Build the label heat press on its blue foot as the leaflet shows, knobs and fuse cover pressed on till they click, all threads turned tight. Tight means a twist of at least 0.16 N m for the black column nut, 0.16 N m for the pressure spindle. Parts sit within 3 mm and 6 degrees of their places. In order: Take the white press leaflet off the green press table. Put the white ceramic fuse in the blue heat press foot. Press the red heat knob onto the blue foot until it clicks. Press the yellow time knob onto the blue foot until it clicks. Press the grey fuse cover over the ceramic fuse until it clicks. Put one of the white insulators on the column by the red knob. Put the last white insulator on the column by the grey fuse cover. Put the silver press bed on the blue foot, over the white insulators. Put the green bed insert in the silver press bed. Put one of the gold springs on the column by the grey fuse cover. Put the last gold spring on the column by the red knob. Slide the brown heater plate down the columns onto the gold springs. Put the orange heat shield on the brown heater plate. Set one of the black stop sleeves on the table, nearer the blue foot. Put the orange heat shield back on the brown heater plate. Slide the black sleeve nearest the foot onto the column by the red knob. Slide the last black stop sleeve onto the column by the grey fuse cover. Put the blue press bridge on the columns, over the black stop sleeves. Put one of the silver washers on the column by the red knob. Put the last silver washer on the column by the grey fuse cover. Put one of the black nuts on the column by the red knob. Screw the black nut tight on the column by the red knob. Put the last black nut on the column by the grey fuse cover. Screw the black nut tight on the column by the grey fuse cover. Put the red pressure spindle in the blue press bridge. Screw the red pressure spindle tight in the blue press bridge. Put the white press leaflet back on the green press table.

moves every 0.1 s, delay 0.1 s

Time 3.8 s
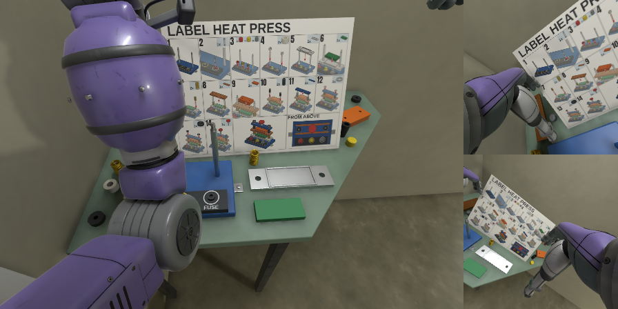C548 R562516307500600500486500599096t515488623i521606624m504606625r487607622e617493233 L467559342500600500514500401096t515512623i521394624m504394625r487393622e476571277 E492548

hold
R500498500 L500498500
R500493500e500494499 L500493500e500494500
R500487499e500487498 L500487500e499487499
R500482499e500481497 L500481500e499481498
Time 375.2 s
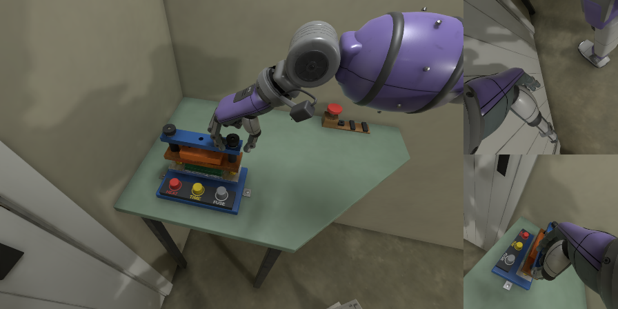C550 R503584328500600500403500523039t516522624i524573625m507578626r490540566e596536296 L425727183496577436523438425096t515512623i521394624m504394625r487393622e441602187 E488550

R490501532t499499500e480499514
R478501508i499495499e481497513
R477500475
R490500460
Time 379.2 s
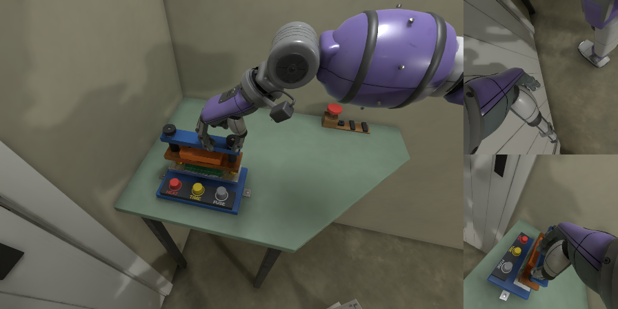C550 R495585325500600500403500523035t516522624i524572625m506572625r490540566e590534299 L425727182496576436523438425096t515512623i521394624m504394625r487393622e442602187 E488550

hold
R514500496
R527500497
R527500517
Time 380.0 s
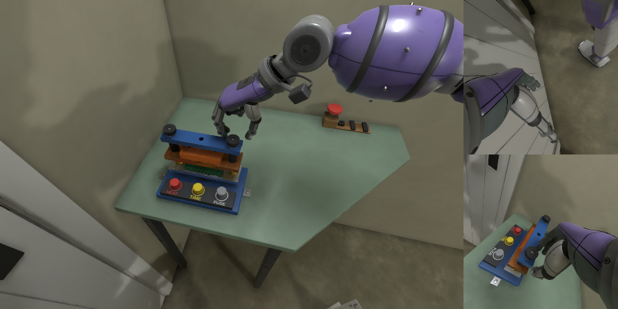C550 R500585335500600499403500523036t515521625i524573626m506572625r490540566e590535299 L425727182496576436523438425096t515512623i521394624m504394625r487393622e441602186 E488550

R485500461e502494499
R505499464t504501500
R520499482t510507500
R523501516t503502500
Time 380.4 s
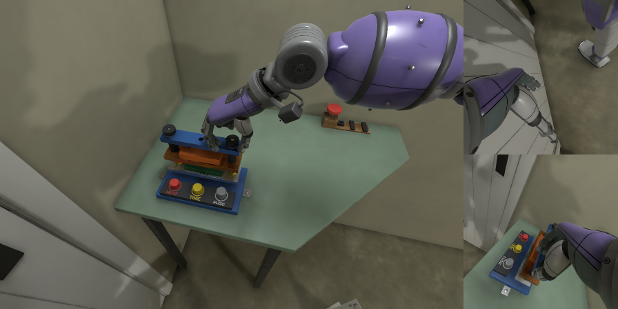C550 R500585324500600500403500523037t514520625i524572625m506572625r490540566e592534298 L425728183496576436523438425096t515512623i521394624m504394625r487393622e441602188 E488550

R516501538t500501500
R503501535t499500500
R494501517
R489500493
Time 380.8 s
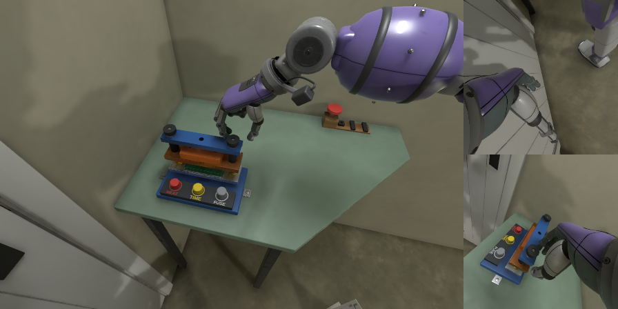C550 R503585335500600499403500523036t515521625i524573626m506572625r490540566e593535297 L425727182496576436523438425096t515512623i521394624m504394625r487393622e441602187 E488550

R491499481
R496499485e502496499
hold
hold
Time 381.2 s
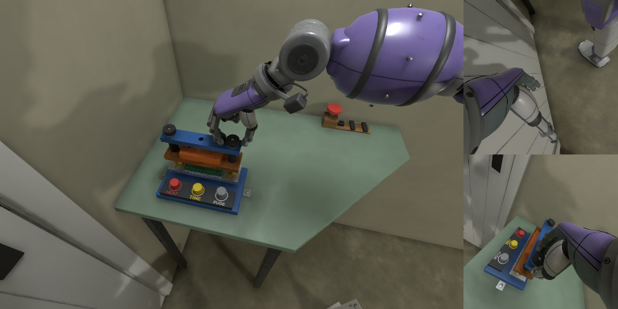C550 R501585330500600500403500524036t515521625i524572625m506572625r490540566e593534298 L425727183496576436523438425096t515512623i521394624m504394625r487393622e441602187 E488550

hold
R499501499t500503500i500497500m500497500
R500502499t500509500i500491500m500492500
Rt500504500i500498500m500499500
R500501500t501518496i499491498m500492498r500500498
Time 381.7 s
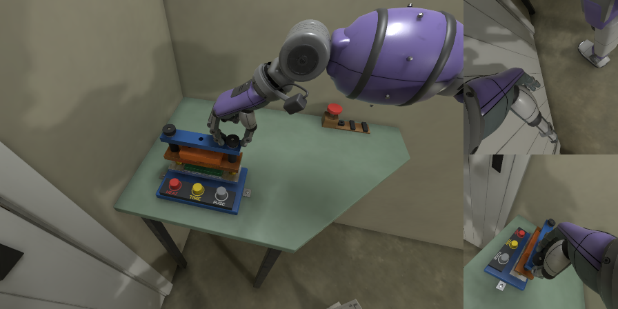C550 R501585329500600500403500523030t515524625i524569626m506569625r490540566e593534297 L425727183496576436523438425096t515512623i521394624m504394625r487393622e441602187 E488550

Rt503531488i498485495m499486494r500500497
Rt505541480i497479492m499480491
Rm499482492r500500497
Rt505540480i497479492m499481492r500500497
